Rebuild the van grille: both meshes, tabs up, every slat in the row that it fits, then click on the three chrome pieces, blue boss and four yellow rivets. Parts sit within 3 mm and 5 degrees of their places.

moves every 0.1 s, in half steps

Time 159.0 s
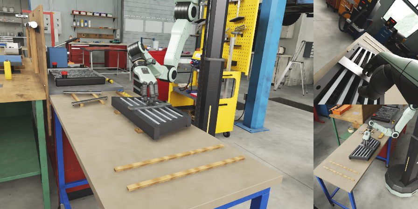C516 R494576540500600500546500411042t519525648i530586650m508586650r487549580e519556629

R500526502
R500534502
R498540502i501502501m500502501
R498540502i501503501m501503501
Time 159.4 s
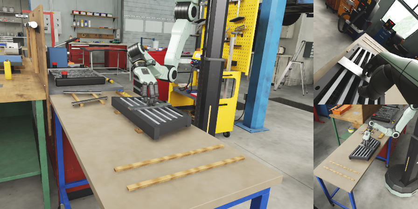C516 R494576540501600497546497411040t519525648i530584649m508584649r487549580e519556629

Rm501504502
Ri500505502m500505502
Rm500506502
R499534504i500506502m500507502
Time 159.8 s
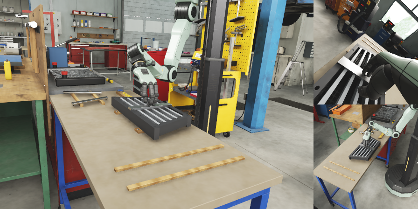C516 R494576540502600496546496412040t519525648i531584649m508584649r487549580e519556630

R500518502i500506502
R500500502i500506503m500507503
R495488503505502505500i500505502
R488480510501506504500i500504501
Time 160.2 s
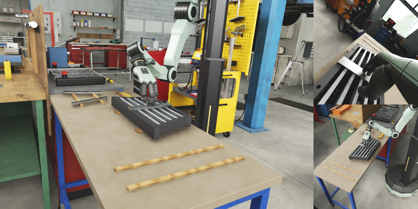C516 R494575540501600499546498411046t519525648i531590651m508590651r487549580e519556629

R471480528497512504500i500498499m500498499
R452488545493518505500i500496498m500496498
R436494559489524506500i500497499
R424496567489526506500
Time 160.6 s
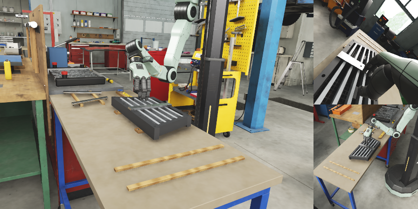C516 R484572549497600493533495406044t519525648i531587650m508588650r487549580e520558636

R422498569491524507500m500499500
R422498569491522507500
R422498569493520507500
R422498569497518508500
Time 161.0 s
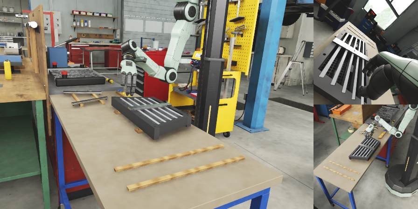C516 R466571564491599487517488402044t519525648i531588650m508587650r487549580e520560646

R422502569499516506500
R422504567499514504500
R421508566499512504500
R421510566501510504500
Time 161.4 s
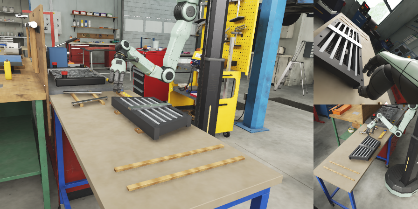C516 R448572580486598486506487401043t519525648i531588650m508587650r487549580e517560650

R422512567504508503500
R423512565506506503500
R421512564506504501500
R421512566506502499500
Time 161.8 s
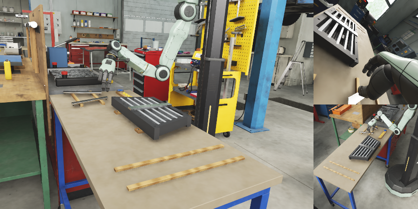C516 R431575595485598490502490401043t519525648i531588650m508587650r487549580e508558653

R421514566508498499500
R421514564509496497500
R421514564509494495500
R423514565507492493500
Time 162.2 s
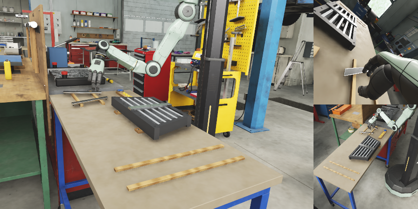C516 R415578608487599494504494400043t519525648i531588650m508587650r487549580e493551655

R425514561507492493500
R430514556507492493500
R437512551506490491500
R444512546505490493500
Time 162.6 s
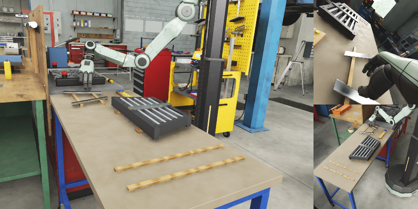C516 R398581623496600498512498401043t519525648i531588650m508587650r487549580e476539659

R456510537505492493500
R467506527503492494500
R479502517
hold
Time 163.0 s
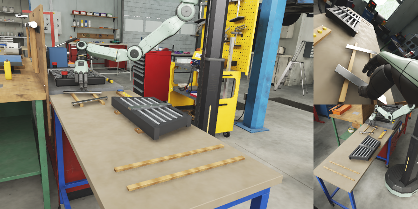C516 R390583629500600500518500402043t519525648i531588650m508587650r487549580e465529661

R500502502502500500500
hold
R500500500500500500500
R498502500
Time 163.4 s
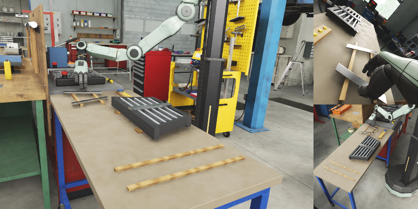C516 R390583630500600500518500402043t519525648i531588650m508587650r487549580e465529661

R492510499
R492514499
R496508499
hold
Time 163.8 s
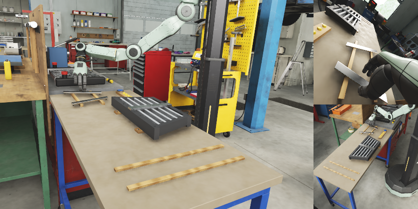C516 R389585629500600500518500402043t519525648i531588650m508587650r487549580e464527661

hold
R500512500i500498500m500499500
R500526500t500504500i500494500m500495500
R500524500
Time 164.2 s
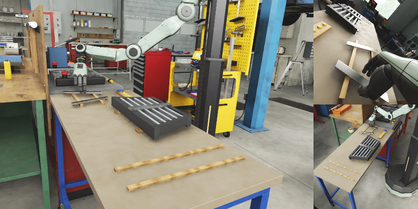C516 R389588629500600500518500402041t519526648i531585650m508586650r487549580e464527661

R500516500t500504500i500494500m500495500
Rt500503500i500494500m500495500
Rt500503500i500494500m500495500
Rt500504500i500494500m500495500
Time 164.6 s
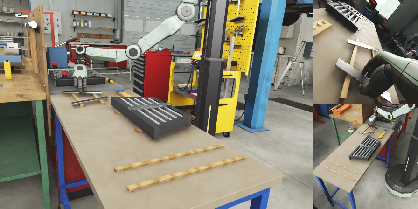C516 R389590629500600500518500402029t520530648i531578650m508579650r487549580e464527661

Rt500504500i500494500m500495500
Rt500499500i500499500m500495500
Rt500503499i500497499m500499499
Rt501510498i499495498m500497498r500500498
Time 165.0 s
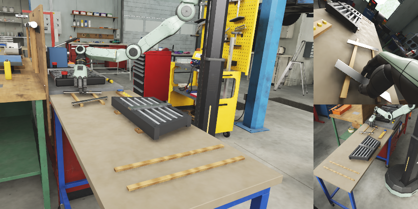C516 R389590629500600500518500402026t519530649i531575650m508575650r487549580e464527661

Rt501518496i499492497m500495497r500500496
R498494500t502518496m500493498
R500484500i499491498r500500496
R500464500r500500497
